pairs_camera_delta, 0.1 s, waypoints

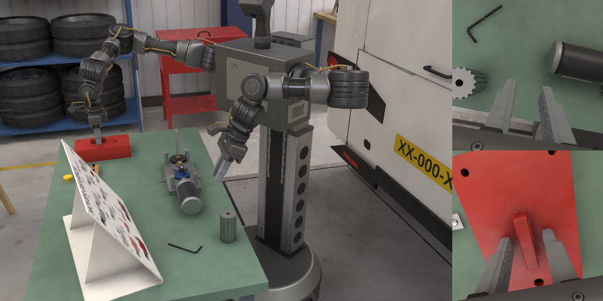R -510 -45 1721, 1 89 45, -26 -43 86, 34. L -24 71 1265, -41 86 31, -24 -43 87, 27. Base. Camera 1633, -1 -90 -45

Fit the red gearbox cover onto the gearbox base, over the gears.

R: position x=+0 y=+0 z=+0 rotation rx=-0.1 ry=-0.1 rz=-0.1 grip=-34 | L: position x=+0 y=-1 z=+0 | base forward=+0 left=+0 turn_left=+0.0
